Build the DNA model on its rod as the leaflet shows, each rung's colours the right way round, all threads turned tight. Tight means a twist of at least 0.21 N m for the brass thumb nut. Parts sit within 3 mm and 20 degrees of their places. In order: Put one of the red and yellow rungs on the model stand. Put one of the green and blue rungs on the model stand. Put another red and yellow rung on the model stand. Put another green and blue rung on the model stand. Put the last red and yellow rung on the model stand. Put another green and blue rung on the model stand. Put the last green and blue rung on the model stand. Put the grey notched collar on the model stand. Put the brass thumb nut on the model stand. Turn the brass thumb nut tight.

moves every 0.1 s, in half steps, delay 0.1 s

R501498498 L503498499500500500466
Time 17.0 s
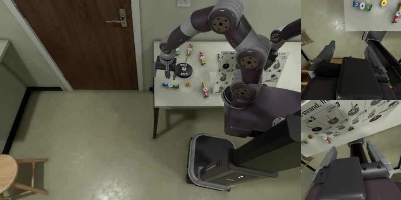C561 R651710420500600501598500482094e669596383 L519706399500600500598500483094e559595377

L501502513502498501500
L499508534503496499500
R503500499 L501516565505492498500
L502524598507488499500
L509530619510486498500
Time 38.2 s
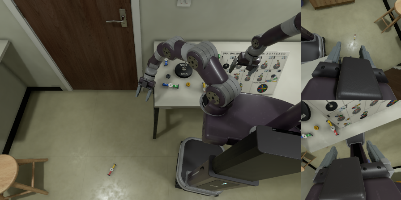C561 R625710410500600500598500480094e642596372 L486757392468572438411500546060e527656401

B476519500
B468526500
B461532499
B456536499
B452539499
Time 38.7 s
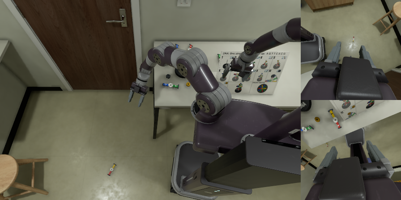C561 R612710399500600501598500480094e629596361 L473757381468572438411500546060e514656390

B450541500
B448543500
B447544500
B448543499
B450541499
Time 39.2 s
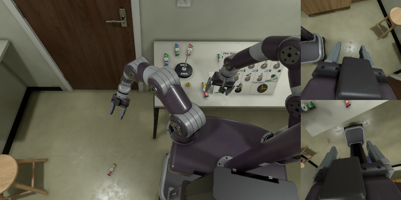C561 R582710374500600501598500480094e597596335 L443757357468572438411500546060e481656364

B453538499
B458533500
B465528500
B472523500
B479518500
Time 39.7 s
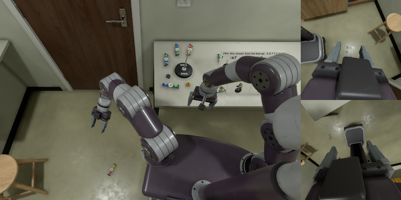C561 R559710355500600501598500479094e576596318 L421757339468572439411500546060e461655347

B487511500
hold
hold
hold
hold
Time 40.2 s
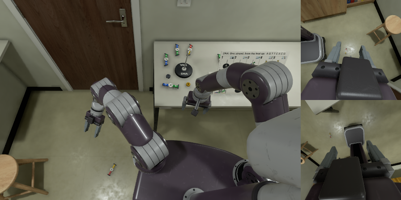C561 R555710352500600501598500479094e573596315 L416757335468572438411500546060e457655345

hold
hold
hold
hold
hold
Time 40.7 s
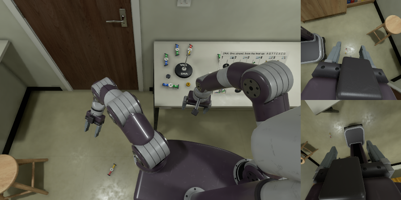C561 R555710352500600501598500480094e572596315 L416757335468572438411500546060e457656345

hold
hold
hold
hold
hold
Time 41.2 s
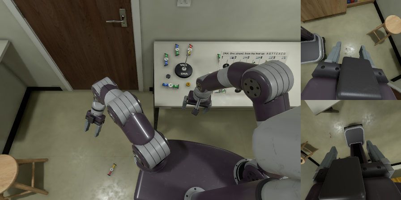C561 R555710352500600501598500479094e572596315 L416757336468572438411500546060e457656345

R503502499 L503502499
R503508499e500510500 L501508498e500512500
R501516496e498518499 L501514498e500518500
R501522496e499524497 L501520498e500524500
R501526498e500530500 L501526498e500530500
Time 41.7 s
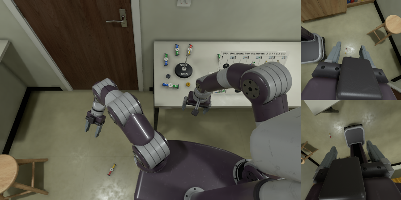C561 R555713352500600501598500479094e572599315 L416760336468572438411500546060e457659345

R501534498e500538500 L501534496e500536500
R501540498e500542500 L501538496e500542500
R501546496e499546502 L503544499e500548500
R503550497e498548506 L503550499e499552502
R503550499e498548506 L501550498e497552501
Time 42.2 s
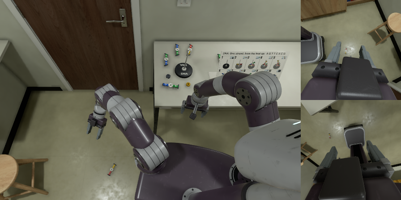C561 R555724352500600500598500479094e572611316 L416771336468572438411500546060e457671345

R501546498e499546504 L501546498e498550499
R501540498e498542499 L501540498e500544500
R501538496e500542500 L501538498e500542500
R501540496e500542500 L501538498e500542500
R501542498e499544502 L501540498e500544500
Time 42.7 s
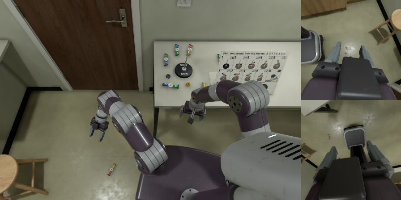C561 R555735352500600501598500479094e572620316 L416782336468572438411500546060e457681345

R503538499e500542500 L503538499e500542500
R503540499e500542500 L503540499e500542500
R501538496e500542500 L501538498e500540500
R501542496e497542501 L501540496e498544499
R501540498e499542502 L501540498e500542500
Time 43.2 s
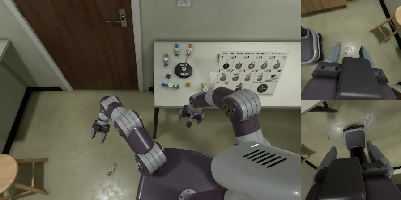C561 R555746352500600500598500479094e572632316 L416794336468572438411500546060e457692345

R501540498e500542500 L501538498e500542500
R501538498e501542498 L501536498e500540500
R503540499e500544500 L501540498e500544500
R503540499e500544500 L501542498e500544500
R501542498e499544502 L503542499e500546500
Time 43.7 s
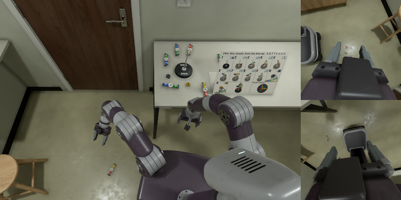C561 R555759352500600500598500479094e572645316 L416806335468572438411500546060e457706345

R501542498e497542501 L503540499e500544500
R501540496e499542502 L501538498e500542500
R501538496e500540500 L501536498e498540499
R501538498e500540500 L501538498e500540500
R501536498e500540500 L501536498e500540500
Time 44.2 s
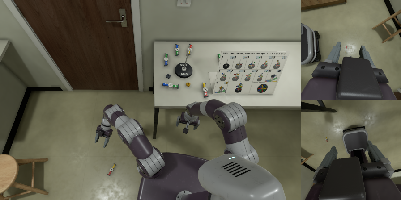C561 R555770352500600501598500479094e572656316 L416817335468572438411500546060e457717345

R503536499e500540500 L501536498e500540500
R503540499e499542502 L501540498e500542500
R501540498e500542500 L503540499e499542502
R501540498e498542499 L501538498e500540500
R501540498e500542500 L501538498e500542500
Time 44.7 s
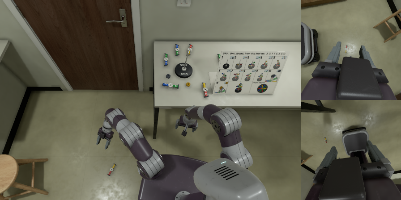C561 R555781352500600501598500479094e572667316 L416828336468572438411500546060e457728345

R501540498e500542500 L501538498e500542500
R501540498e500542500 L501540498e500544500
R501540498e500542500 L501540498e500544500
R503540499e500542500 L501540498e500544500
R503538499e500540500 L503538499e500542500
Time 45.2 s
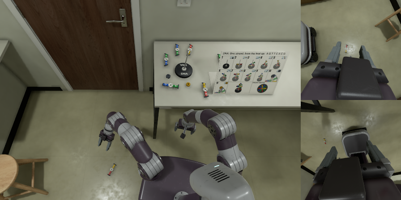C561 R555792352500600500598500479094e572679316 L416840335468572438411500546060e457739345

R501540498e499542502 L503540499e500542500
R501540498e498540499 L500538500e499542502
R501538498e500542500 L501538498e500542500
R501536498e501540498 L501536498e500540500
R501534498e501538496 L501532498e500536500
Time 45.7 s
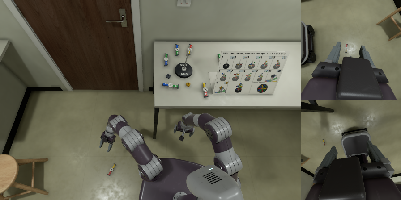C561 R555802352500600500598500479094e572687316 L416850335468572438411500546060e457748345

R501530498e502536494 L501528498e500532500
R501522498e501528496 L500522500e500526500
R501516496e500518500 L500514500e500520500
R503510497e499510502 L501508498
hold
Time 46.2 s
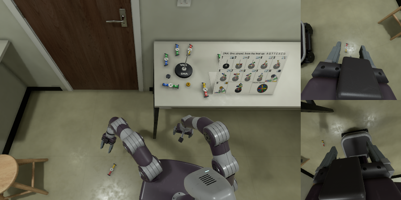C561 R555809352500600501598500479094e572696315 L416857336468572438411500546060e457756345

hold
hold
hold
R501502498 L500502500
R501506498e497508501 L501506498e499508502
R500514500e500516500 L501512498e500514500
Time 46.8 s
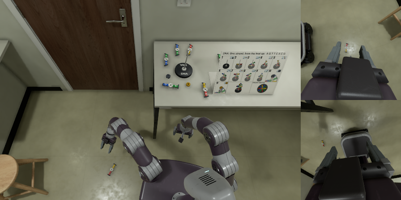C561 R555810352500600501598500479094e572696315 L416858335468572438411500546060e457756345

R501520498e500524500 L501518498e500522500
R501526498e500528500 L502524501e500528500
R501530498e500534500 L502530501e500534500
R501538498e499540502 L501538498e500542500
R501544498e499542504 L501544498e498546499
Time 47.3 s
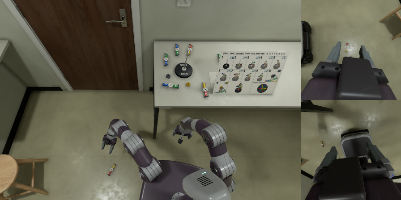C561 R555817352500600501598500479094e572702315 L416865335468572438411500546060e457762345

R501550498e497546507 L501550498e497552501
R501546498e498546506 L500546500e499548502
R500538500e500540500 L500538500e500542500
R503536499e501540498 L501534498e500538500
R503540499e500542500 L501538498e500542500
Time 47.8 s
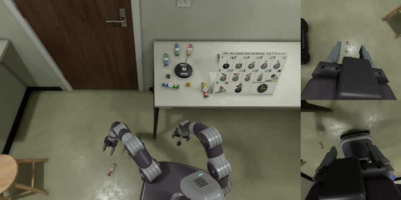C561 R555831352500600501598500479094e572716316 L416878335468572438411500546060e457776345

R501542498e499542502 L501542498e500544500
R500538500e500540500 L500538500e500542500
R501538498e500540500 L500536500e500540500
R501538498e500540500 L503536499e500540500
R501536498e500538500 L501536498e500540500
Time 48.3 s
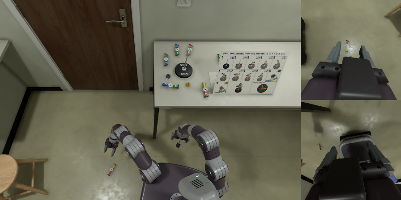C561 R555841352500600501598500479094e572725316 L416888335468572438411500546060e457785345

R501536498e500538500 L500536500e500540500
R501538498e500540500 L501538498e500540500
R500542500e499542502 L501540498e500542500
R500540500e499542502 L500538500e500542500
R501538498e500540500 L500540500e500542500
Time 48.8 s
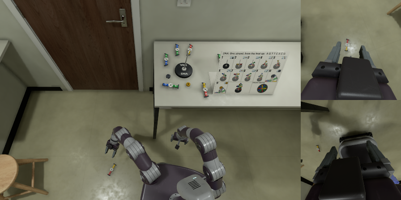C561 R555853352500600501598500479094e572738316 L416900335468572438411500546060e457798345

R503538499e500540500 L501538498e500540500
R503538499e500540500 L501538498e500540500
R501540498e500540500 L500538500e500540500
R501538498e500540500 L500536500e500540500
R501538498e500540500 L502538501e500540500
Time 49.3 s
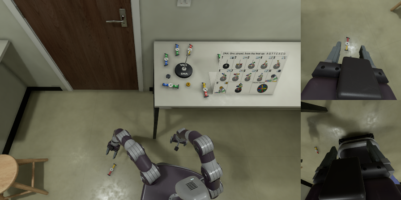C561 R555863352500600501598500479094e572749316 L416911335468572438411500546060e457809345

R500538500e500540500 L502538501e500540500
R500538500e500540500 L501536498e500540500
R501538498e500540500 L501536498e500540500
R501536498e500538500 L500536500e500540500
R500536500e500538500 L500536500e500540500
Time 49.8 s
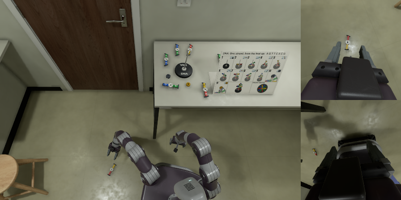C561 R555874352500600501598500479094e572759316 L416921335468572438411500546060e457820345

R500536500e500540500 L501536498e500540500
R501540498e500540500 L501538498e500542500
R501538498e500540500 L500538500e500540500
R501538498e500540500 L500538500e500540500
R500538500e500540500 L500538500e500540500
